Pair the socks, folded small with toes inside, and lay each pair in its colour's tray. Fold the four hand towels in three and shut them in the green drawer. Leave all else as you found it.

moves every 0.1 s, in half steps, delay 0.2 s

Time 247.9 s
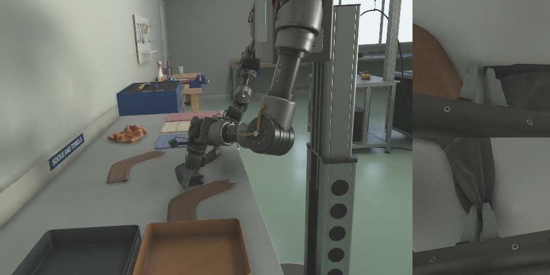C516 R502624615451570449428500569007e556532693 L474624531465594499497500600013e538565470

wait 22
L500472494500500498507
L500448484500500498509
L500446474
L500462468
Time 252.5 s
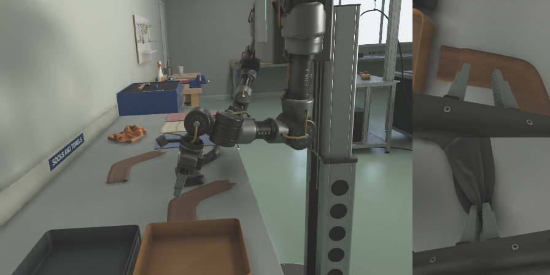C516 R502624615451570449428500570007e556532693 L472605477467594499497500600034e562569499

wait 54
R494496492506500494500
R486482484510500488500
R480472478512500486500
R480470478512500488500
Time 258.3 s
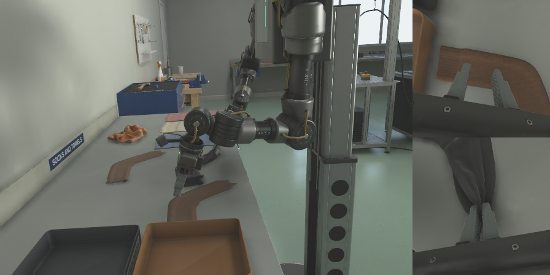C516 R502623614452573451428500570007e555532693 L472605477467594499497500600034e562569499

R480470478512500488500
R480470476512500488500 L500500500
R480472476514498488500
R478472476514498488500
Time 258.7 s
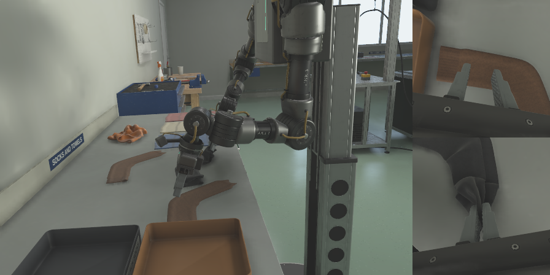C516 R497617610459580457429501570006e549531693 L472605477467594499497500600034e562569499

R476472474514494486500
R476472474518488484500
R474470474520486484500
R474470474520486484500
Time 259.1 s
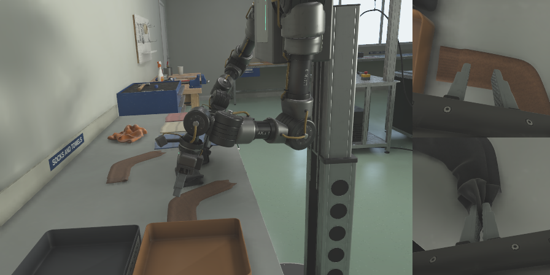C516 R493611605467587464427500568006e539532690 L472605477467594499497500600034e562569499

R474472474520484482500
R474476474520484482500
R474482472522484482500
R480490470522486482500e397476413
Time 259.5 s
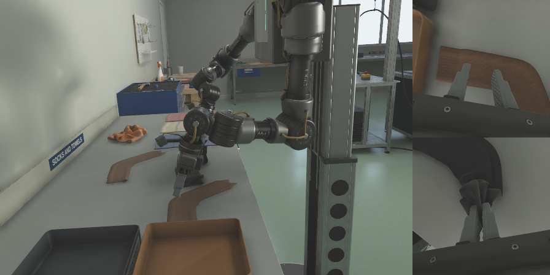C516 R488605600480594474420500560006e519531681 L472605477467594498497500600034e562569499

R482498468524486484500e399468407 Le494498506
R484506468526486484500e407466401
R486514466526484486500e419470393
R486518466526484486500e431472388
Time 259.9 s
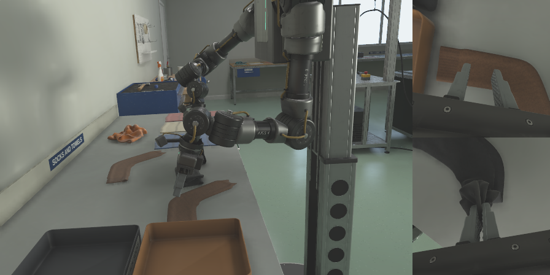C516 R483604593492599487414500551006e498527664 L472605477466594498497500600034e561569499

R488522466528484486500e443476384
R488524464528486486500e453478380
R490526464526486486500e463478378
R488526466524486488500e475482380
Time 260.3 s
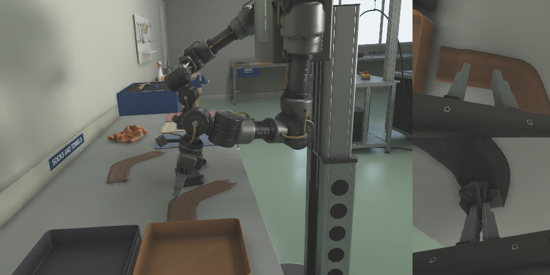C516 R480608587502600506409500541006e484521642 L472605477467594498497500600034e561569499

R488526466522490490500e485482384
R488526468518496494500e495488394
R488528468516500496500e505494400
R490532470516500494500e515500400
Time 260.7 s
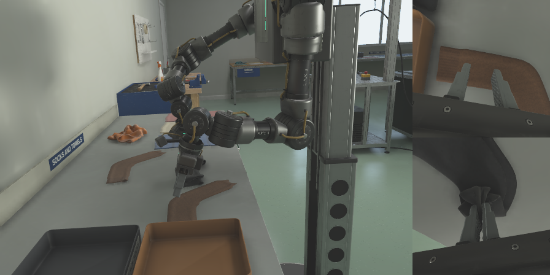C516 R478613579510597523406501534006e478518618 L472605477467594499497500600034e561569499

R490534470516500494500e527508394
R488532472514500496500e535514402
R492520480508500498500
R496508492
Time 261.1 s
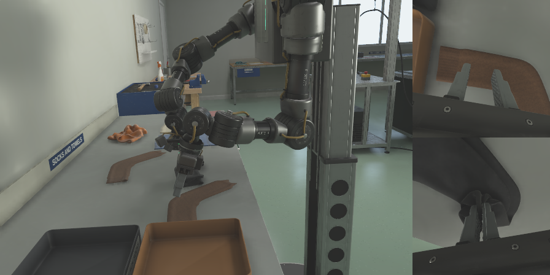C516 R476620574514593533406501535006e480517597 L472605477467594499497500600034e561569499

hold
hold
hold
hold
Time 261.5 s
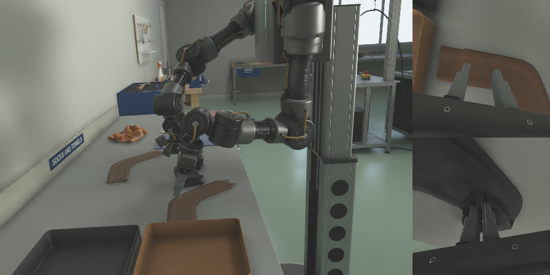C516 R475621572514592536406501535006e484519589 L472605477467594499497500600034e561569500

hold
hold
hold
hold
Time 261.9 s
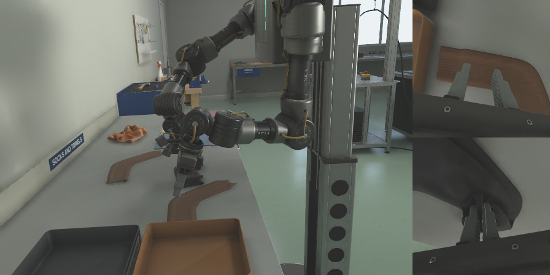C516 R475621572514592536406501535006e484519589 L472605477467594499497500600034e561569500

hold
hold
hold
hold
R500500500500500500500
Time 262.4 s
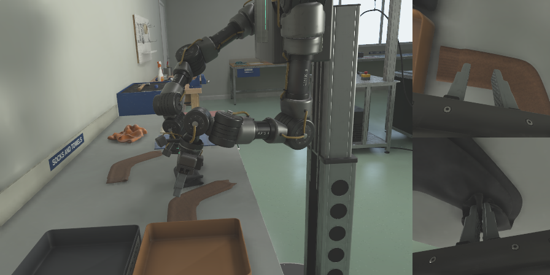C516 R475621572514592536406501535006e484519589 L472605477467594499497500600034e561569500

hold
hold
hold
hold
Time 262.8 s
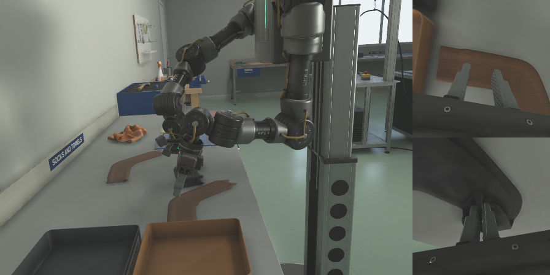C516 R475621572514592536406501535006e484519588 L472605477467594499497500600034e561569500

R500502502498500500504
R502504502498500502514
R500502502
R500498502498498502524
R500496502
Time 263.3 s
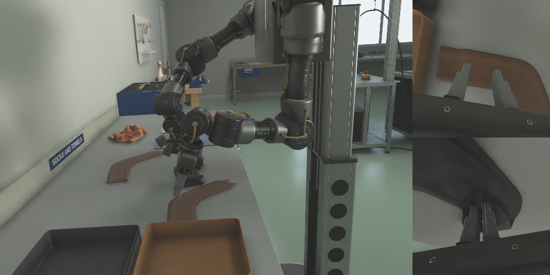C516 R475621572513592536406500535006e484519589 L472605477467594499497500600034e561569500

R500492500498500500521
R498478492498500500500
R494464484496500502503
R492456480496500502500e482464506
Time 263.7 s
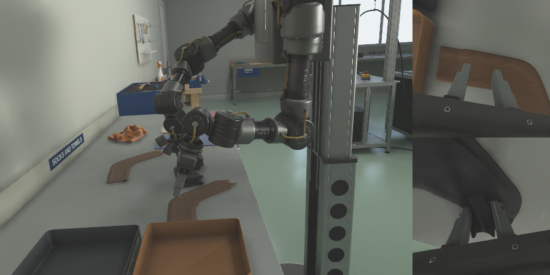C516 R475620572513593535406500534032e483518590 L472605477467594499497500600034e561569500

R490454482494502502500e476452506
R486460494490506504500
R484468514486510506504
R480474536482512508500e467468590
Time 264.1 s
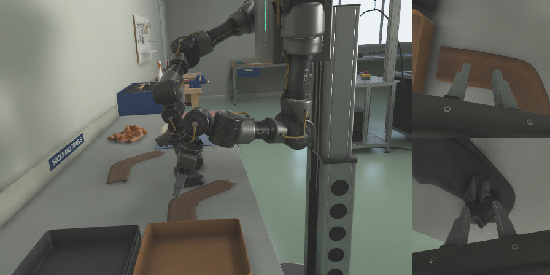C516 R473611568511594531406500534035e479511592 L472605477467594499497500600034e561569500

R476476554482512508500
R474478570482512508500
R473480578482514508504
R473482586482514508500
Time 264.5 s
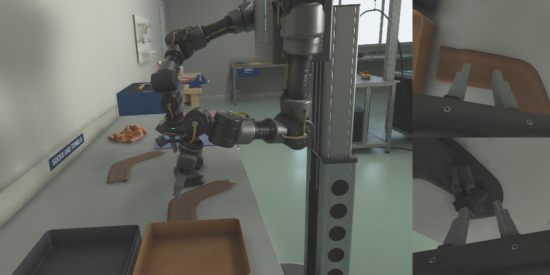C516 R469606574508597521409499541039e473504608 L472605477467594499497500600034e561569500

R473486588482512508500
R473490590482512510500e519480628
R475492584482512510500
R477496580484512510500
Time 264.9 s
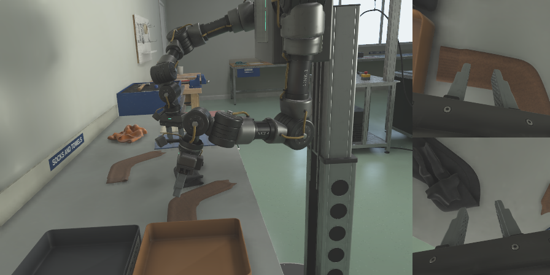C516 R463602593503600506414499550043e473500635 L472605477467594499497500600034e561569500

R479498576486510510503
R479498576486510510500
R479498576486512510504
R479500578488512510500e547490580
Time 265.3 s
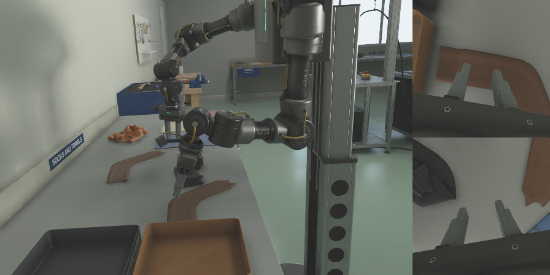C516 R458601609496600495418499557043e479498657 L472605477467594499497500600034e561569500

R479500580488510510500e549490574
R479498580488510510500e552490570
R479498580486510512500e556494568
R481500584486510512503
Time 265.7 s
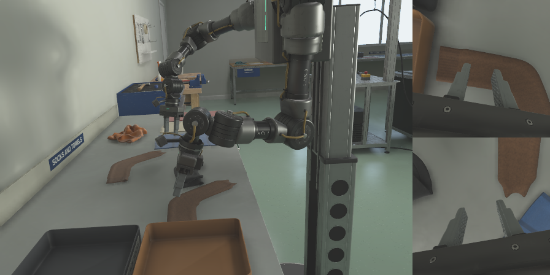C516 R454601625488598487423499563047e489496674 L472605477467594499497500600034e561569500

R483500584488510510500
R483498586488512510500
R483498580488510510500
R490498554492506508500
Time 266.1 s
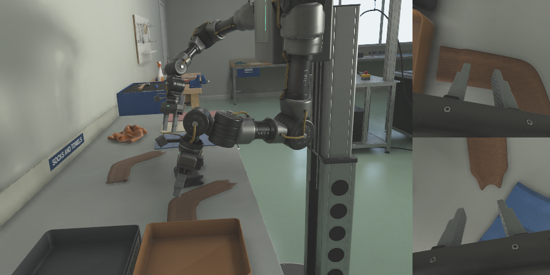C516 R450601642480596479427500569050e500495687 L472605477467594499497500600034e561569500

R496498520
hold
hold
hold
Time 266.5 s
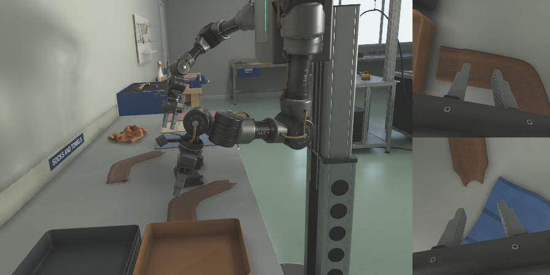C516 R449601652475594476430500571050e507495693 L472605477467594499497500600034e561569500

hold
hold
R500502494
R496504480498500502500
